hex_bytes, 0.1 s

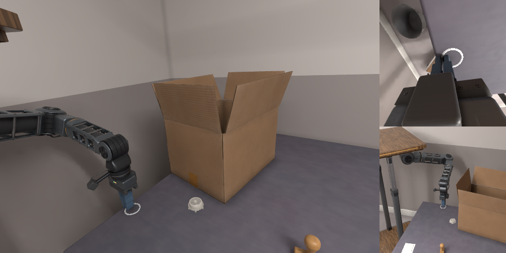R -258 457 522, 0 100 0, 79 0 -61, 9. Camera 1219, -3 33 94, 100 8 0

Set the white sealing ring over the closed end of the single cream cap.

800800800800800800EF6
